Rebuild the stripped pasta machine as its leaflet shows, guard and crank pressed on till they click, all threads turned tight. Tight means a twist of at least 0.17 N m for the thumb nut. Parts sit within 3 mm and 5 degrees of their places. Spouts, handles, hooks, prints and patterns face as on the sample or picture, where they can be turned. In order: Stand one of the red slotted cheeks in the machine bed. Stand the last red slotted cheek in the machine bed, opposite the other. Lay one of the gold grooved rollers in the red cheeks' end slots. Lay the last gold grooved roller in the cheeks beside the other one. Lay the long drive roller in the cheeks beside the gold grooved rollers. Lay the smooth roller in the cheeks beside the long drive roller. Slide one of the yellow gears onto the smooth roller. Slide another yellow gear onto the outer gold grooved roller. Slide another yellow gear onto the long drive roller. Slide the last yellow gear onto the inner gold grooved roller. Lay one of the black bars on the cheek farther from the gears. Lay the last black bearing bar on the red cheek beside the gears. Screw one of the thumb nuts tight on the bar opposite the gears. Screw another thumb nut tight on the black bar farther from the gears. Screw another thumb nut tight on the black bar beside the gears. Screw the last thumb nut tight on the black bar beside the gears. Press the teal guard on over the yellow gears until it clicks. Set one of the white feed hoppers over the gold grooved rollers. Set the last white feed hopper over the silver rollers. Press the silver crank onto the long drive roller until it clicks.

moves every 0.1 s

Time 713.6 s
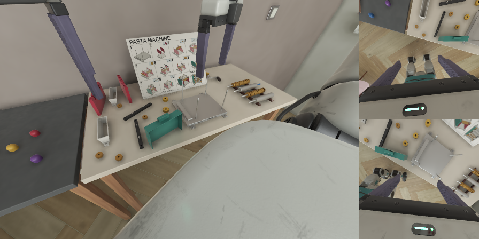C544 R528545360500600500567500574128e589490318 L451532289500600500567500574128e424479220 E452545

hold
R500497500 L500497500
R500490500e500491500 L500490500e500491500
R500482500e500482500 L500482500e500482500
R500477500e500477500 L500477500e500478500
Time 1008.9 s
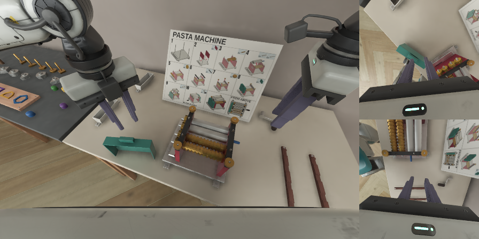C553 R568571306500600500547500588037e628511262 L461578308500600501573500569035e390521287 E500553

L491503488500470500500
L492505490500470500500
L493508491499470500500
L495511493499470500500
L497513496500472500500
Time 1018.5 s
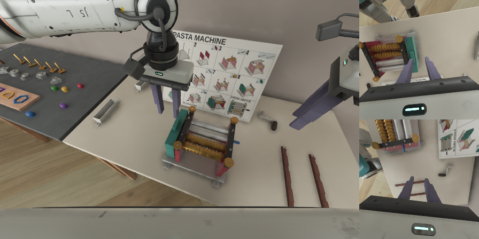C553 R583571305500600500562500578037e634518251 L489579321500600501406500534052e416513300 E500553

R523500498500508500500 L450509523
R514500499500504499500 L450512523
R507500499500502499500 L451513522
L451513522
L451513522
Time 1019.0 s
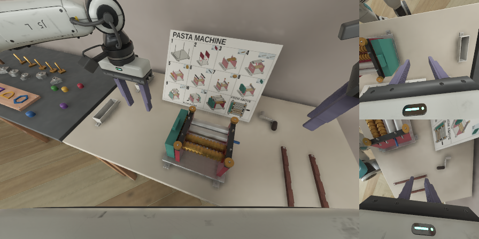C553 R591571304500600500569500573037e636521247 L462585333501600500406501534064e398519293 E500553

L451513522500499501500e479506486
L452513522
L452512522
L451512522
L451513522
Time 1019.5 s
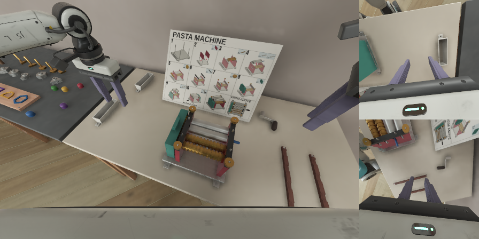C553 R590571304500600500569500573037e636521247 L435592345500600500406500533064e388523286 E500553

L452515522
L454518521
L463524517
L473528512
L485524507
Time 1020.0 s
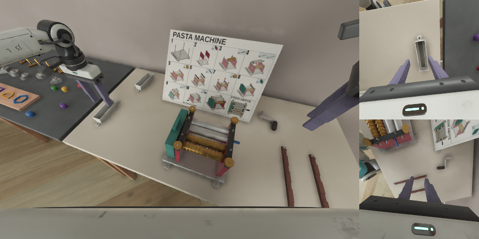C553 R590571304500600500569500573037e636521247 L413603354500600500406501533064e387529285 E500553

L495517503
L500508501
hold
L500500500
L500500500
hold
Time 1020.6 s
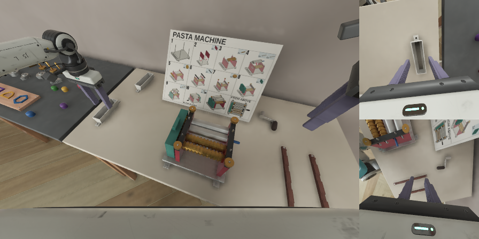C553 R590571304500600500569500573037e636521247 L412608355500600500406500533064e387531285 E500553

hold
L500505500
L500511501499499500500
L500516501
L500517501
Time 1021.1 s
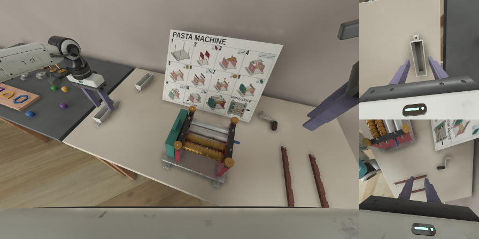C553 R590571304500600500569500573037e636521247 L412613356500600499405500532064e388533286 E500553

L499515500
L500510500
L500505500
hold
hold
L500500500500500500460
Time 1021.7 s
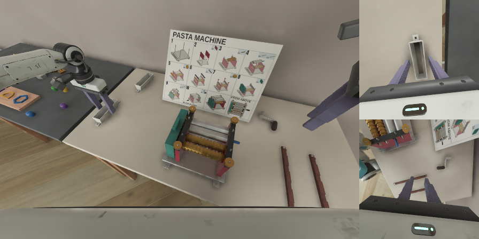C553 R590571304500600500569500573037e636521247 L412617356500600499405500532064e388535286 E500553

L500500500500500500460
L500500500500500500460
L500499500500500500460
L500499500500500500490
L500500500500500500490
L500500500500500500490
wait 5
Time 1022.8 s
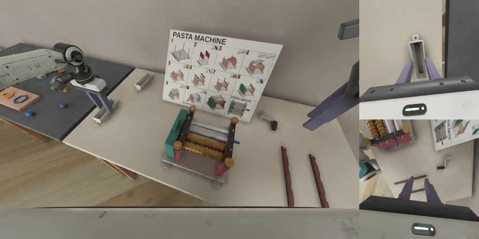C553 R590571304500600500569500573037e636521247 L412617356500600499405500532041e388535286 E500553

L500491500
L501481499e497489498
L507469496501502500500e496482496
L515460492500505500500e496481495
L525459487499510500500
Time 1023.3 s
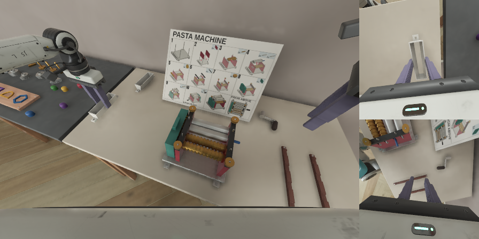C553 R590570304500600500569500573037e636521247 L415604354500600500407500536041e386529285 E500553

L534464483499515500500
L540471479500518500500
L542475478500519499500
L543478477499520499500
L544479477499520500500
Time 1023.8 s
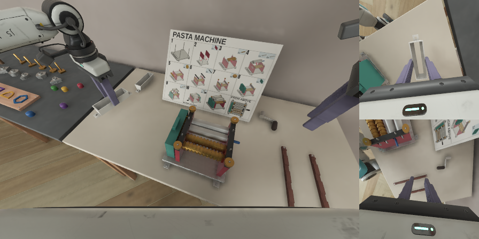C553 R590570304500600500569500573037e636521247 L434590344500600500421500561041e388522285 E500553

L545480477499520500500
L545481477499520500500
L545483476500520500500e518487511
L545484476500520499500e521487512
L546485476499520499500e523489513
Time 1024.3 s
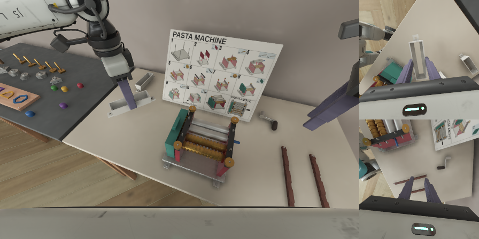C553 R590570304500600500569500573037e636521247 L461578330499600500453499588041e397516291 E500553

L546487476499519500500
L546489476500519500500
L547489475500520499500
L547491475500520499500
L547493475500520500500
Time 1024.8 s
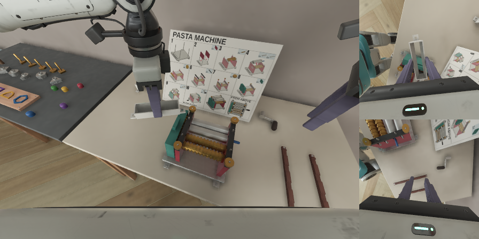C553 R590570304500600500569500573037e636521247 L486572316499600500489500599041e414511299 E500553

L548495475499520500500
L548496475499519500500
L547500476500519499500
L546504476500518499500
L539512480500514499500
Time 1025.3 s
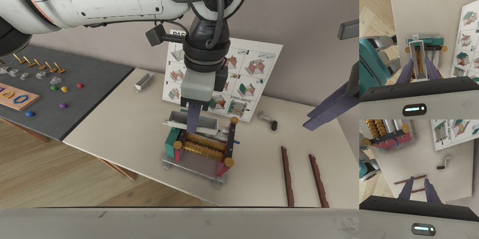C553 R590570304500600500569500573037e636521247 L512572303498600500526501597041e438510303 E500553

L530519485500508499500e528505501
L516519491500504499500
L506515497
L501508500
L500502500
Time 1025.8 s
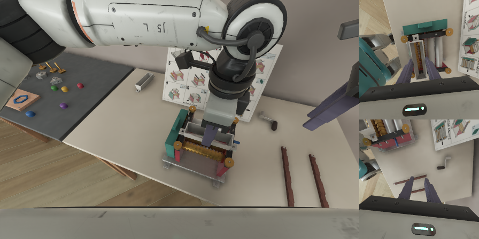C553 R590571304500600500569500573037e636521247 L521580298499600500534500594041e446513304 E500553

hold
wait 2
L500504500500500501500
L500507500
L500509500
L500509500
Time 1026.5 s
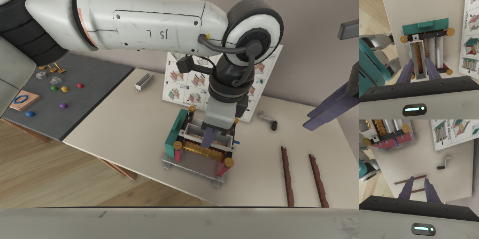C553 R590571304500600500569500573037e636521247 L521583298498600500534500594041e447514304 E500553

L500509500
L500508500
hold
L500501500
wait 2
L500501500500500500512
hold
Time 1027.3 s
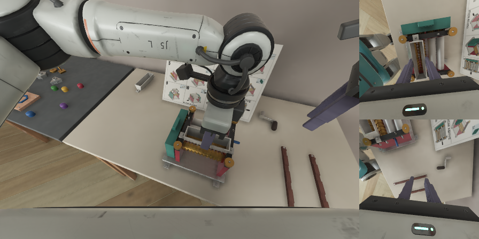C553 R590571304500600500569500573037e636521247 L521586298499600500534500594041e447516304 E500553

hold
hold
hold
hold
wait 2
L500491500
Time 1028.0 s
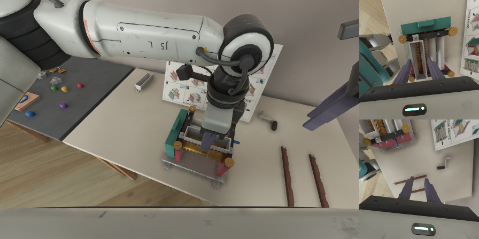C553 R590571304500600500569500573037e636521247 L521586298499600500534500594053e447516304 E500553

L499482502500500500511
L492473511501498500500
L485470523502495499500
L478481536504490497500
L473497545507486496500
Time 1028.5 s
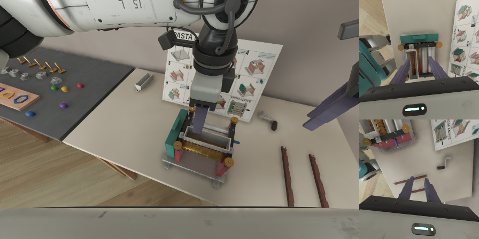C553 R590571304500600500569500573037e636521247 L513574310502600505523495597064e439511303 E500553

L471506548508484495500
L471510548508482494500
L471511547508482493500
L471511547507482493500
L472511548507482492500
